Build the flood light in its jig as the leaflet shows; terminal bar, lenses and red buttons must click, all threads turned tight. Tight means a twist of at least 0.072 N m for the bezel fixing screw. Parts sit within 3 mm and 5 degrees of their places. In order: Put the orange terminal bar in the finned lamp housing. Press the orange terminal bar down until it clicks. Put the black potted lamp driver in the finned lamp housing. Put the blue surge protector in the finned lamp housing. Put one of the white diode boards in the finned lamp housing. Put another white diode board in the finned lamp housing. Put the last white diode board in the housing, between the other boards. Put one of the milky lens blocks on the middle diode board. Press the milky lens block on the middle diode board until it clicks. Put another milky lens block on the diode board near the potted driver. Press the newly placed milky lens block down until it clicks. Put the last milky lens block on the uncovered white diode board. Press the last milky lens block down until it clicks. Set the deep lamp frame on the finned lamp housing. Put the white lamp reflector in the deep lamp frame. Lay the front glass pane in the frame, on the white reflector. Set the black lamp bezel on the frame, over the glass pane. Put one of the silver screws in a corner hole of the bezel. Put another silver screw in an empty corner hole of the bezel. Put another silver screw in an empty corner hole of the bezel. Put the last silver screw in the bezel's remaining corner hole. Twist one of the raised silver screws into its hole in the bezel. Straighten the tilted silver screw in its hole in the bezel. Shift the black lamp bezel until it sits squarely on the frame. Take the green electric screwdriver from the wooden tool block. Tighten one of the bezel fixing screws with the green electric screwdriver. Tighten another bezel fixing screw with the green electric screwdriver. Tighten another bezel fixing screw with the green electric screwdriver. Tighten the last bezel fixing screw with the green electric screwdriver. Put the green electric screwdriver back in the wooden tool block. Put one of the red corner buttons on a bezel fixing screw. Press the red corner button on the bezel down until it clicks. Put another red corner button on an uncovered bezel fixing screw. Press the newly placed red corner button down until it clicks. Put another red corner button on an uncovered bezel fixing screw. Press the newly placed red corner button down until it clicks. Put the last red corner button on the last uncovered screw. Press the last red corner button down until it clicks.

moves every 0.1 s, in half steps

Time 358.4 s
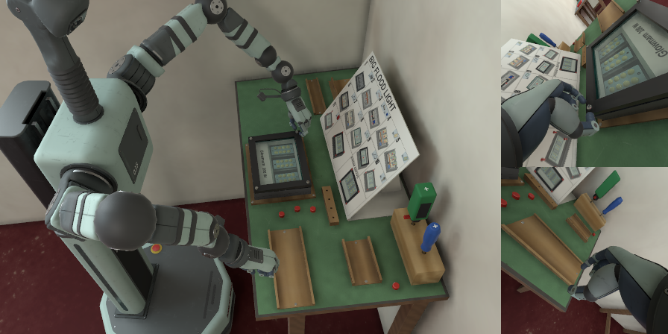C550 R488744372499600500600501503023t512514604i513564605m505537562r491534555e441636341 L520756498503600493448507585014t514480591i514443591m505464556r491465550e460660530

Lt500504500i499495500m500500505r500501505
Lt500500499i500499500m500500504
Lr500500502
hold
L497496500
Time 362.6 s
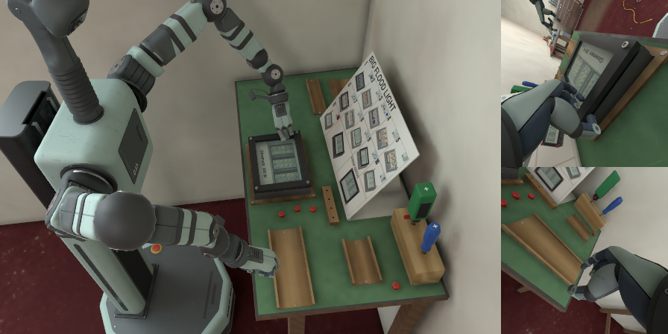C550 R488744372499600500600501503023t512514604i513564605m505537562r491534555e441636341 L509759497521598495494506600018t514482591i514440591m505464562r492466555e459658529

hold
Li501505500
Lt500498500i500505500
Lt500498500i500505500
Lt500498500i500499500
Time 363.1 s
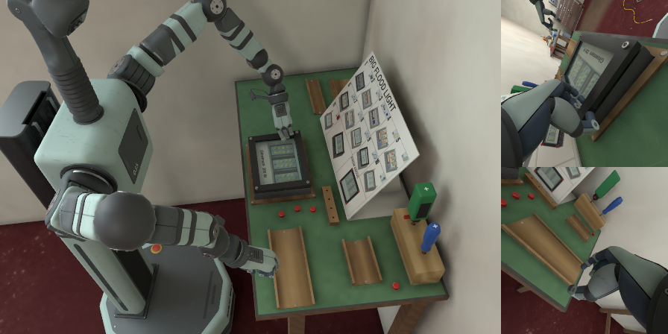C550 R488744372499600500600501503023t512514604i513564605m505537562r491534555e441636341 L509759497521598495494506600010t514477591i514445592m505464562r492466555e460658529

Lt500497500i500499500
Lt500500499i500502499
Lt500498498i501506498m500500499r500500499
Lt500496498i501508497m500500497r500500497
Lt501495498
Lt501495498i501507497m500500497
Lt501494498m500500497r500500498
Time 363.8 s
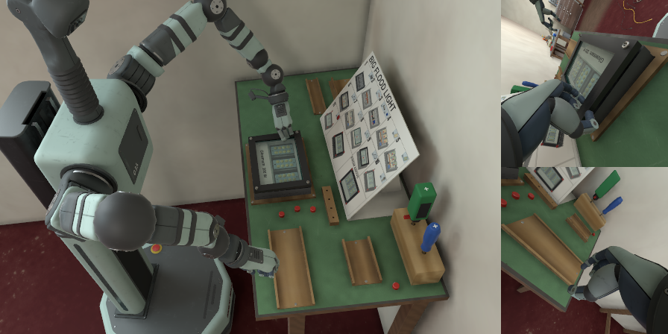C550 R488744372499600500600501503023t512514604i513564605m505537562r491534555e441636341 L509759497521598495494506600008t514476590i515446591m505464559r492466552e460658529

Lr500500498
Lm500500497r500500498
hold
Lm500500497r500500498
L497496500
hold
L497496500m500499499r500499499
L497494500
hold
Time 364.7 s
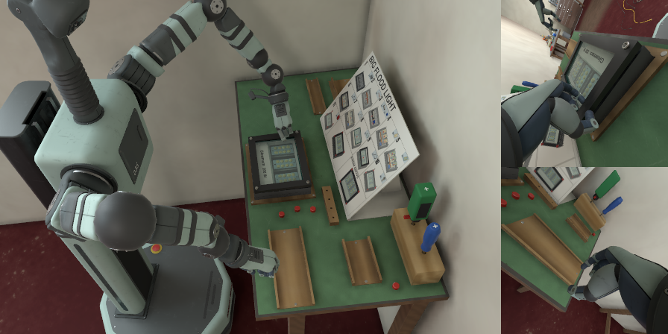C550 R488744372499600500600501503023t512514604i513564605m505537562r491534555e441636341 L509759497521598496493506600009t514476590i515446592m505463553r492465548e459657529

hold
Lm500499499r500499499
hold
hold
hold
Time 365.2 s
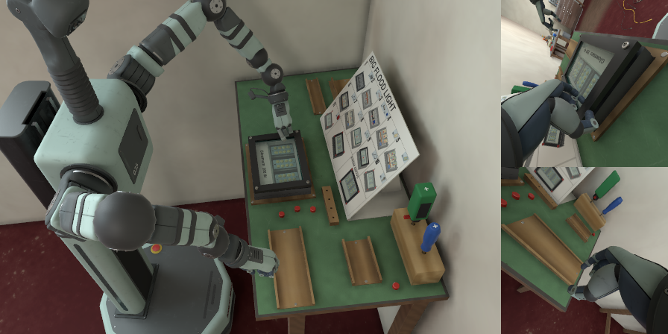C550 R488744372499600500600501503023t512514604i513564605m505537562r491534555e441636341 L509759497521598496494506600009t514476590i515446592m505462552r492464547e459657529

hold
L497496500
L497494500
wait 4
L500496500
hold
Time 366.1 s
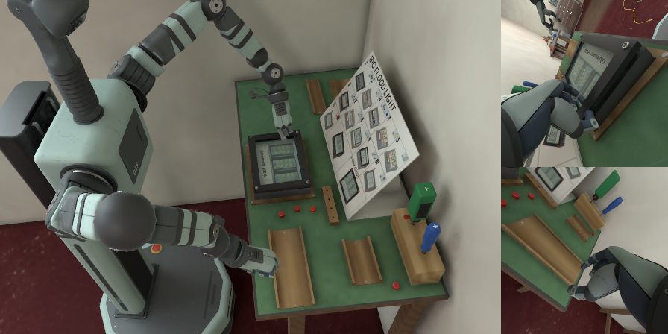C550 R488744372499600500600501503023t512514604i513564605m505537562r491534555e441636341 L509758497521598496494506600009t514476590i515446592m505462552r492464547e459657529

hold
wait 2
L500500500
hold
L497500500
L497500500
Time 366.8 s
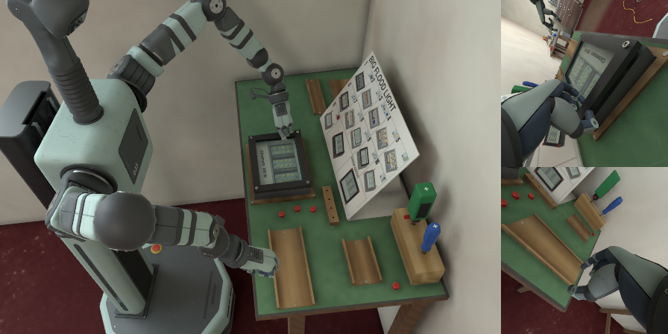C550 R488744372499600500600501503023t512514604i513564605m505537562r491534555e441636341 L509758497521598496494506600009t515476590i515446592m505462552r492464547e459657528

hold
L497500500
L497500500
hold
hold
Lt500495498i502508496r500499500
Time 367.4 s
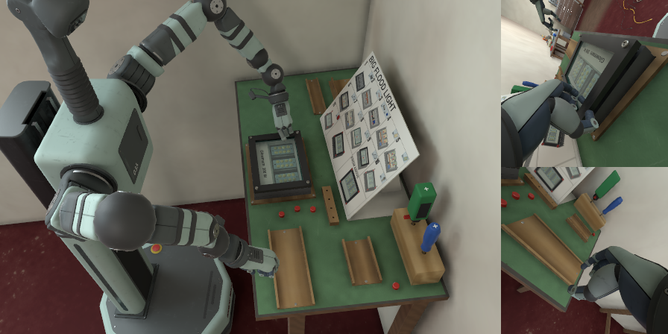C550 R488744372499600500600501503023t512514604i513564605m505537562r491534555e441636341 L509759497521598496494506600009t515476590i515446592m505462552r492464547e459657529

hold
hold
hold
L497500500
hold
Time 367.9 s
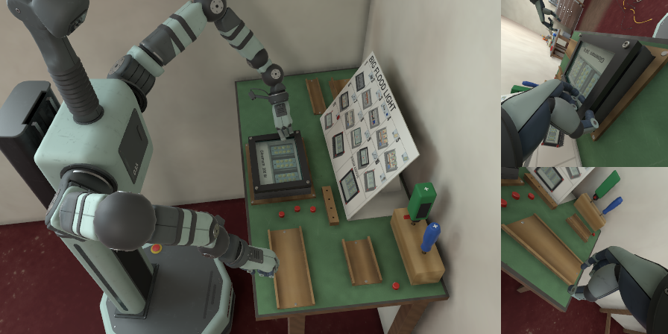C550 R488744372499600500600501503023t512514604i513564605m505537562r491534555e441636341 L509759497521598496493506600009t515476590i515446592m505462552r492463547e460657529

L497500500
L497502500
hold
L497502500
hold
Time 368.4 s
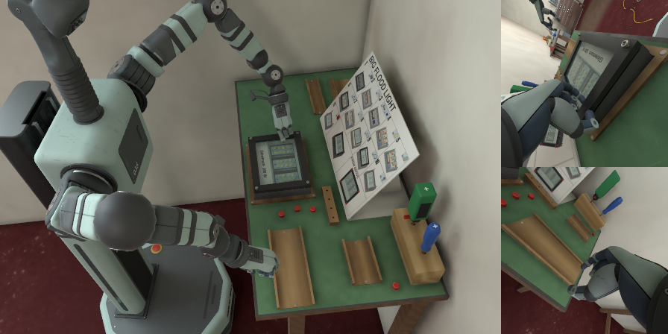C550 R488744372499600500600501503023t512514604i513564605m505537562r491534555e441636341 L509760497521598496493506600009t515476590i516446591m505462552r492463547e460658529

L497500500
L497500500
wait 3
Lt500498499i500504498
Lt500499500i500501500
Lt500501500i500499500
hold
Lt500502500i500499500
Lt500502500i500499500
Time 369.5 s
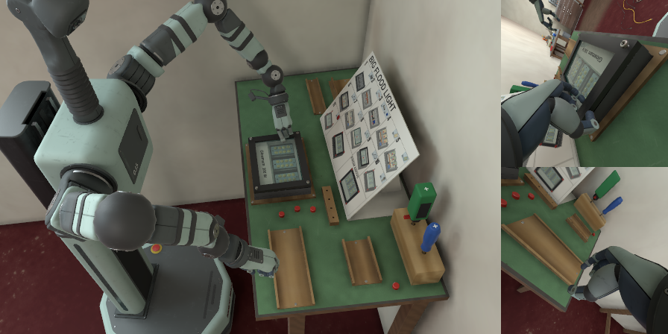C550 R488744372499600500600501503023t512514604i513564605m505537562r491534555e441636341 L509760497521598495494506600011t515477590i515445591m505462552r492463547e460658529

Lt500505500i500494500
Lt499505500i499492500m500501504r500501504
Li498492500m500502506r500503505
Lm500501507r500502506
Lm500500506r500501504
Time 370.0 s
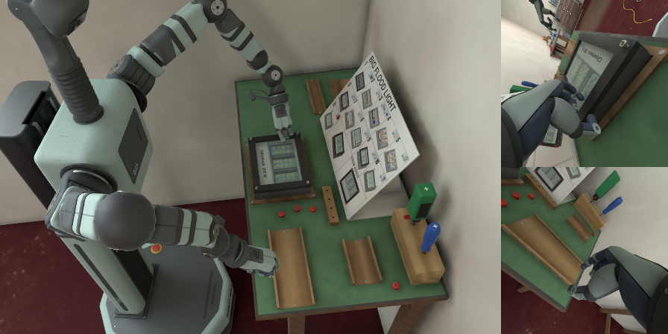C550 R488744372499600500600501503023t512514604i513564605m505537562r491534555e441636341 L509760497521598495494506600020t514483590i514437591m505464558r492466552e460658529

Li500501500r500500503
L499496499i500502500
Lm500500501
L499492499m500500501r500500501
L499486499
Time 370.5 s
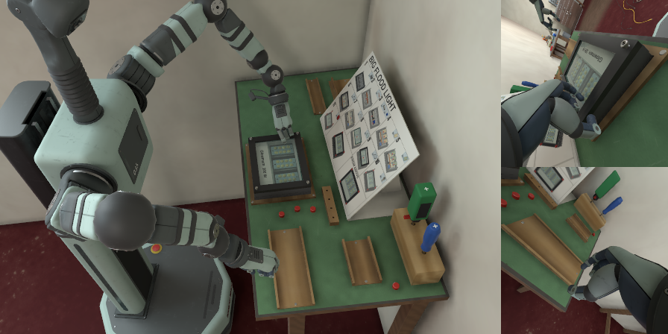C550 R488744372499600500600501503023t512514604i513564605m505537562r491534555e441636341 L509760497521598495494506600020t514483590i514438591m505463562r492466555e460658529

L499480499
L497476500
L497474500
L497476500
L499480499
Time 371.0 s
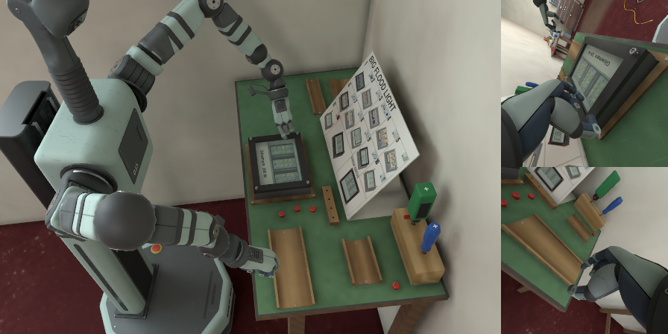C550 R488744372499600500600501503023t512514604i513564605m505537562r491534555e441636341 L509754497521598495494506600020t514483590i514438591m505463562r492466556e458654529

L499488499
L499494499
hold
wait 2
B501499503
B504497513
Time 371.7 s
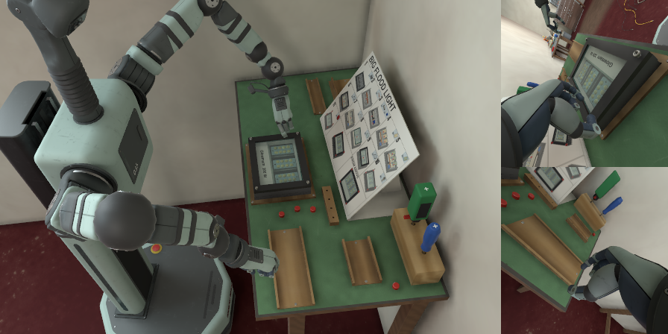C550 R488744373499600500600501503023t512514604i513564605m505537562r491534555e441636341 L509753497521598495493506600020t514483590i514438591m505463562r492466556e457653529

B508494527
L499498499 B512492542
B516489554
B519487564
B521485571
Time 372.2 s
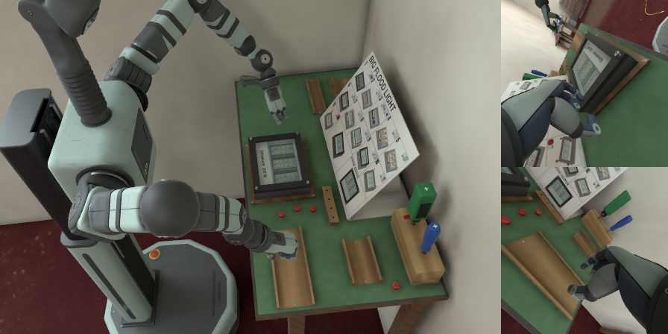C550 R500744383499600500599501516023t512514604i513564605m505537562r491534555e461636346 L505753509521598498480506598020t514483590i514438591m505463562r492466556e448653534

B523485575
B523485577
B523485576
B521486572
B519487564
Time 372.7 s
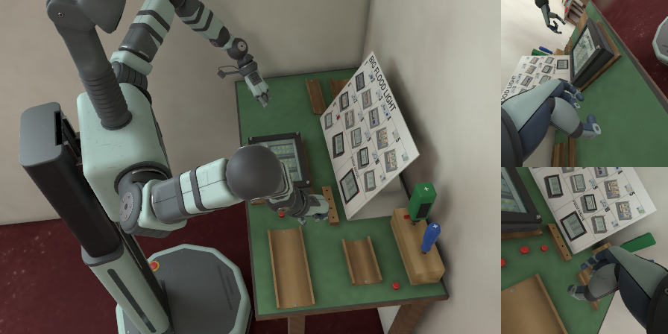C550 R522744410499600500590501545023t512514604i513564605m505537562r491534555e493636362 L490753532521598505453506588020t514483590i514438591m505463562r492466556e429653539

B516489554
B512492542
B508495528
B504497513
hold
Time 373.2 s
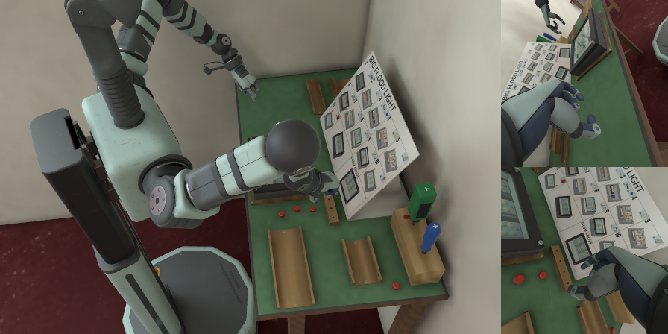C550 R529744425499600499583501556023t512514604i513564605m505537562r491534555e506636374 L480753542520598507441506581020t514483590i514438591m505463562r492466556e420652540

hold
hold
hold
hold
Ri500501500
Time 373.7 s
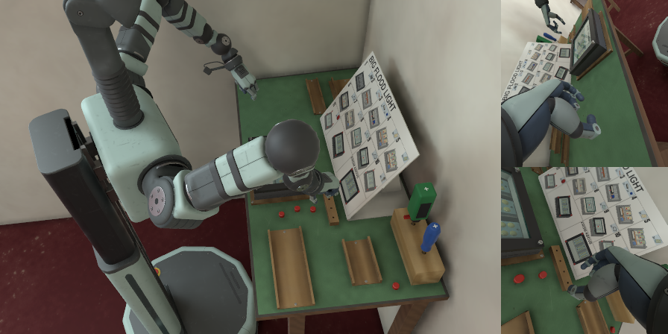C550 R529744425499600499583501556023t512514604i513564605m505537562r491534555e506636373 L481752541520598507441506581020t514483590i514438591m505463562r492466556e420653540

Rt500496501i500506501m499500507r500500503
Rt500487502i502513502m499505523r500500517
Rt501481501i504521500m498527539r499518540
Rt501484499i503515499m499545535r498547543
Rt501489498m501541520r499551529
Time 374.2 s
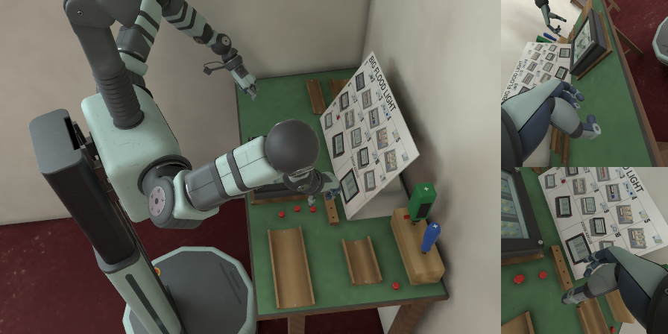C550 R529744425499600499583501556061t513497605i516584606m504558601r490549595e506636373 L481753541520598507441506581020t514483590i514438591m505463562r492466556e420653540

Rt500493498i501505499m499524505r499539508
Ri501504499m499511500r500518499
Rm499509499r500508498
Rm500507499
Rt500499500
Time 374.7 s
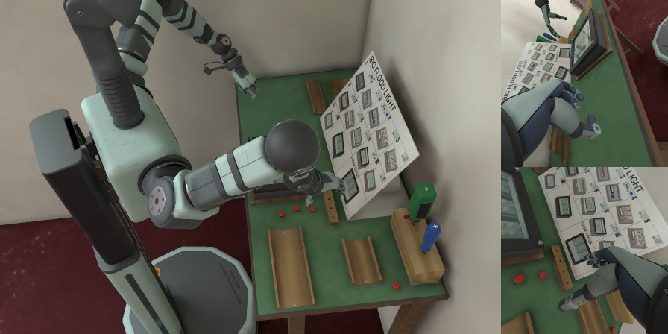C550 R529744425499600499583501556080t513490603i517589604m503587606r490589603e506636373 L481753541520598507441506581020t514483590i514438591m505463562r492466556e420653540

Rm500502500
R503492495500496500500t500507501i500497501m500497500r500497500
R516472485500484500500t500505501i500495501m500495500r500495500
R534450475499470499500t500504501i500495501r500495500
R552432465497456497500t500504500m500495500r500495500
